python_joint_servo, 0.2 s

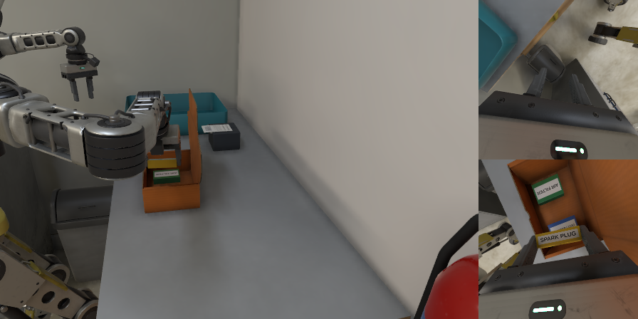R joints 92 85 -96 132 85 -62 3, 372 -264 138, 31 28 -91, 70 -71 3, 79. L joints 101 56 -90 105 99 -97 -41, 430 252 210, 0 0 -100, -100 1 0, 45. Torso joints 390. Base. Camera -160 -968 562, 70 57 -43, 64 -77 3
right.servo_j([1.610, 1.484, -1.675, 2.301, 1.485, -1.090, 0.048])
right.gripper.move(0.079)
left.servo_j([1.764, 0.973, -1.569, 1.828, 1.723, -1.699, -0.716])
left.gripper.move(0.045)
torso.move(0.390)
base.move(0.000, 0.000, 0.000)

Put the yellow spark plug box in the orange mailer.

right.servo_j([1.620, 1.264, -1.689, 2.163, 1.544, -1.099, -0.008])
right.gripper.move(0.078)
left.servo_j([1.759, 0.975, -1.572, 1.831, 1.719, -1.692, -0.716])
torso.move(0.393)
